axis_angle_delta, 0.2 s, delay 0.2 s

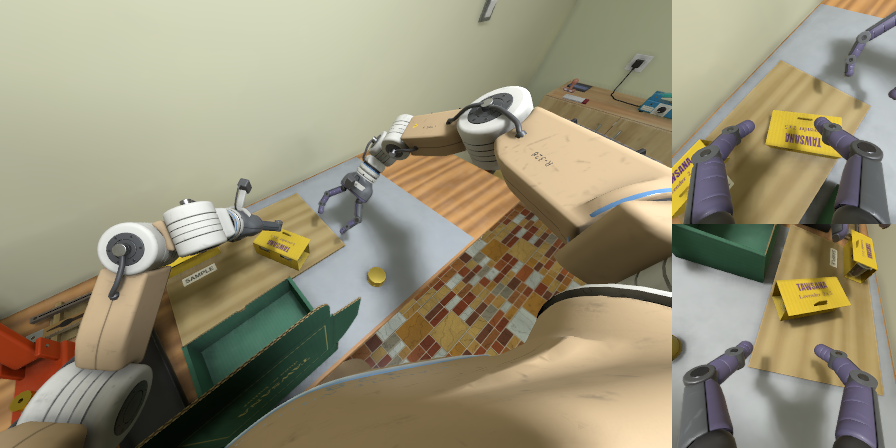R 492 -200 104, -11 68 -72, 91 37 21, 72, tips 0 -45 146, 0 44 147. L 509 -15 170, 61 -35 -71, -59 -80 -11, 70, tips 0 44 147, 0 -43 147. Base. Camera 91 -33 595, 59 -26 -76, -40 -91 0

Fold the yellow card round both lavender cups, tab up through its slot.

right position: -0.1 0.1 0.0; gripper: 7.3; thumb: 0.0 0.0 0.0; index: 0.0 0.0 0.0
left position: 0.0 0.1 0.0; rotation: -0.99 0.05 -0.10 0.1; gripper: 7.0; thumb: 0.0 0.0 0.0; index: 0.0 0.0 0.0
base: 0.0 0.0 0.0
